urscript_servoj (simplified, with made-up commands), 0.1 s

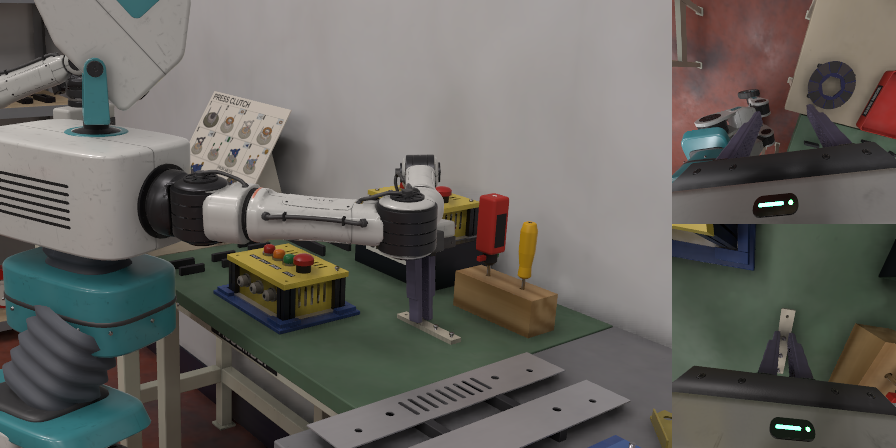R joints 94 76 -91 103 -92 97 -42, 411 -445 23, -4 -9 -99, 93 -36 0, 15. L joints 110 71 -76 125 115 -112 -28, 316 300 168, 0 0 -100, 100 4 0, 84. Torso joints 287. Base. Camera -907 -1059 598, 82 50 -27, 53 -85 3
right: servoj([1.6392, 1.3261, -1.5901, 1.7913, -1.6105, 1.6906, -0.7385])
right: rq_move(226)
left: servoj([1.9120, 1.2350, -1.3269, 2.1774, 2.0099, -1.9579, -0.4918])
left: rq_move(88)
set_torso([0.287])
set_base([0.000, 0.000, 0.0000])

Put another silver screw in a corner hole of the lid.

right: rq_move(255)
